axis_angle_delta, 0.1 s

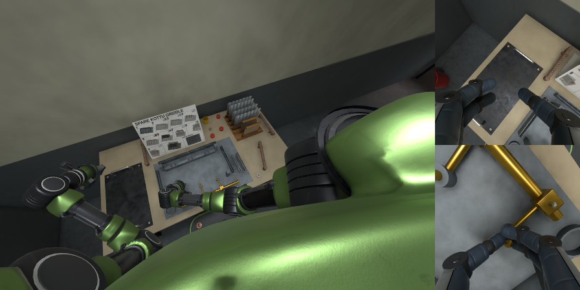R 345 111 47, 0 1 -100, -76 65 1, 0, tips 0 -11 143, 12 0 142, -12 11 146. L 481 414 356, 32 30 -90, 57 -82 -7, 30, tips 0 24 146, 12 -23 147, -12 -23 147. Base. Camera 93 -25 1003, 44 -19 -88, -39 -92 0

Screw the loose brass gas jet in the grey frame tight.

right position: -0.2 0.3 0.0; rotation: 0.09 0.07 -0.99 33.2; thumb: 0.0 1.1 -0.6; index: 0.0 -0.1 -0.1; middle: 0.0 -1.2 -0.5
left position: 0.0 0.1 0.0; rotation: -0.41 -0.91 0.01 0.1; gripper: 3.0; thumb: 0.0 0.0 0.0; index: 0.0 0.0 -0.1; middle: 0.0 0.0 -0.1
base: 0.0 0.0 0.0
